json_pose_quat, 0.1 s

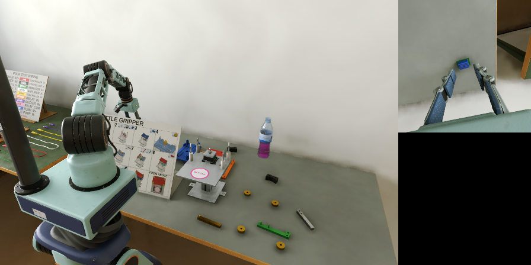R 682 341 56, 25 1 -97, -3 100 1, 48. Base. Camera -457 -562 743, 81 35 -46, 40 -92 0
{"arm": {"position": [0.682, 0.341, 0.056], "rotation": [0.125, -0.015, 0.992, 0.004], "gripper": 0.048}, "base": [0.000, 0.000, 0.000]}

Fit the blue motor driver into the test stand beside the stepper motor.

{"arm": {"position": [0.681, 0.341, 0.048], "rotation": [0.125, -0.019, 0.992, 0.005]}}
